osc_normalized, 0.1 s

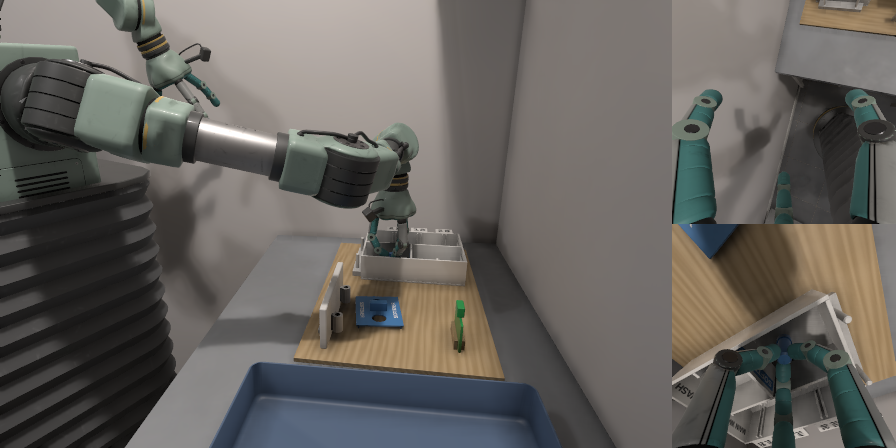R 552 -435 56, 2 -1 -100, 58 81 1, 10, tips 0 -13 144, 12 6 145, -12 6 145. L 404 -2 338, 42 -11 -90, -36 -93 -5, 142, tips 0 82 147, 71 -41 147, -71 -41 147. Base. Camera -253 -833 433, 78 53 -33, 56 -83 -1

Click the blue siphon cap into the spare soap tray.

[0.000, 0.000, 0.000, 0.000, 0.000, 0.000, 0.60, 0.000, 0.000, 0.000, 0.000, 0.000, 0.000, 0.000, 0.000, 0.000, 0.000, 0.000, 0.000, 0.000, 0.000, 0.000, -1.00, 0.000, 0.000, 0.000, 0.000, 0.000, 0.000, 0.000, 0.000, 0.000, 0.000, 0.000, 0.000]
